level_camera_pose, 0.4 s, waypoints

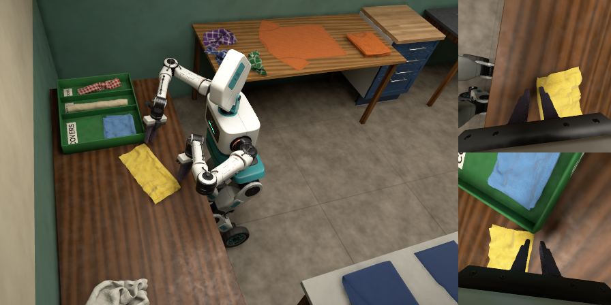R -269 1557 1428, -23 95 -19, 73 30 61, 26. L -60 1555 1175, -23 95 -20, -73 -31 -61, 26. Base. Camera 1606, 9 74 66, 99 -12 0
R433889607477595481573530561026 L485889544477595480427469439026 B500500500

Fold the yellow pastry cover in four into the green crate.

R433887607479596483574527561026 L486886544479596482426473438026
